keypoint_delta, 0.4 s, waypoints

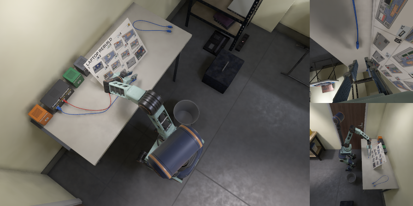R -153 1404 694, 37 71 60, -85 0 53, 28. Base. Camera 1501, 0 94 33, 100 0 0

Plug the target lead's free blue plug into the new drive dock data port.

R480593475527449526529449529 B500500500
